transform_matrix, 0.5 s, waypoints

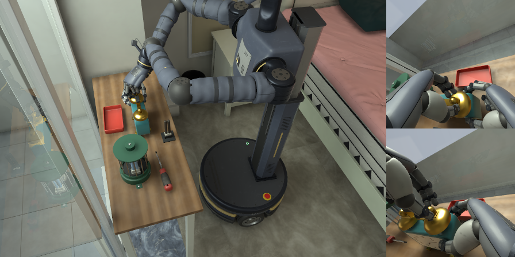R 566 -68 88, -9 88 -46, 99 11 0, 52, tips 16 13 124, 24 80 125, 7 80 125, -10 43 56, -22 42 51. L 568 -54 155, 0 -1 -100, -84 -54 0, 21, tips 16 -28 125, 24 -64 126, 6 -64 126, -10 -41 59, -22 -41 53. Base. Camera 517 990 1124, -13 -63 -77, -98 18 1
right matrix: -0.049 0.994 -0.093 0.566 0.461 0.105 0.881 -0.068 0.886 0.000 -0.464 0.088; gripper: 0.052; thumb: 0.016 0.013 0.124; index: 0.024 0.080 0.125; middle: 0.007 0.080 0.125; ring: -0.010 0.043 0.056; little: -0.022 0.042 0.051
left matrix: 0.539 -0.843 0.003 0.568 -0.843 -0.539 -0.008 -0.054 0.009 0.001 -1.000 0.155; gripper: 0.021; thumb: 0.016 -0.028 0.125; index: 0.024 -0.064 0.126; middle: 0.006 -0.064 0.126; ring: -0.010 -0.041 0.059; little: -0.022 -0.041 0.053
base: 0.000 0.000 0.000

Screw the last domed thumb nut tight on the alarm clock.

right matrix: -0.048 0.995 -0.093 0.567 0.462 0.105 0.881 -0.068 0.886 -0.001 -0.464 0.087; gripper: 0.038; thumb: 0.016 0.043 0.117; index: 0.023 0.066 0.124; middle: 0.006 0.064 0.121
left matrix: 0.762 -0.648 0.002 0.566 -0.648 -0.762 -0.002 -0.054 0.002 0.001 -1.000 0.154; gripper: 0.020; thumb: 0.015 -0.029 0.125; ring: -0.010 -0.040 0.065; little: -0.021 -0.040 0.059
